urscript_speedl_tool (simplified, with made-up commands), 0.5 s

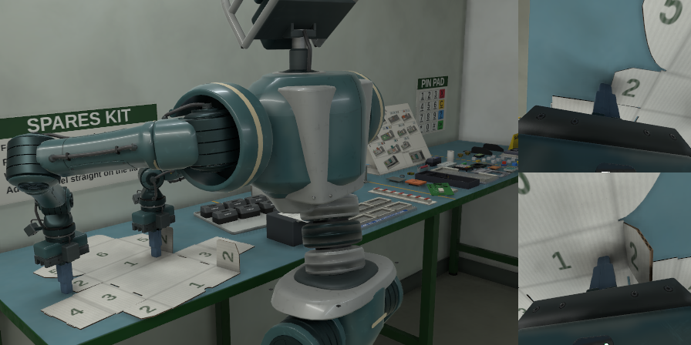R -286 531 1402, 0 100 0, 60 0 80, 0. L -454 533 1189, 1 100 2, 60 -2 80, 0. Base. Camera 1346, 0 22 98, 100 2 0

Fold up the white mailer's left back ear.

right: speedl(in_tool([0.000, 0.000, 0.000, 0.00, 0.00, 0.00]), a=5)
right: rq_move(255)
left: speedl(in_tool([0.000, 0.010, -0.028, -0.58, 0.00, 0.00]), a=5)
left: rq_move(255)
set_base([0.000, 0.000, 0.000])
